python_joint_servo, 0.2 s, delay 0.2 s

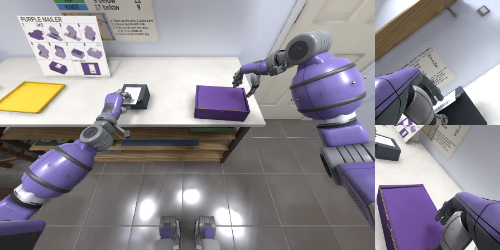R joints 65 38 -19 99 55 -85 -5, 568 -225 147, 0 0 -100, 86 52 0, 55, tips 15 12 124, 21 82 125, 4 82 125, -13 82 122. L joints 25 47 -22 110 139 29 -95, 563 271 79, 74 -1 -67, -67 1 -74, 26, tips 15 -26 125, 24 -67 126, 6 -68 125, -10 -40 66. Torso joints 426. Base. Head 0 56. Camera 160 0 491, 56 0 -83, 0 -100 0
right.servo_j([1.142, 0.665, -0.338, 1.729, 0.961, -1.484, -0.094])
right.gripper.move(0.055)
right.move_thumb(0.015, 0.012, 0.124)
right.move_index(0.021, 0.082, 0.125)
right.move_middle(0.004, 0.082, 0.125)
right.move_ring(-0.013, 0.082, 0.122)
left.servo_j([0.442, 0.824, -0.382, 1.925, 2.425, 0.498, -1.655])
left.gripper.move(0.026)
left.move_thumb(0.015, -0.026, 0.125)
left.move_index(0.024, -0.067, 0.126)
left.move_middle(0.006, -0.068, 0.125)
left.move_ring(-0.010, -0.040, 0.066)
torso.move(0.426)
base.move(0.000, 0.000, 0.000)
head.move(0.001, 0.978)

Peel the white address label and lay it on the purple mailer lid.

left.servo_j([0.442, 0.823, -0.382, 1.925, 2.424, 0.498, -1.655])
left.gripper.move(0.014)
left.move_thumb(0.015, -0.033, 0.125)
left.move_index(0.024, -0.061, 0.126)
left.move_middle(0.006, -0.062, 0.125)
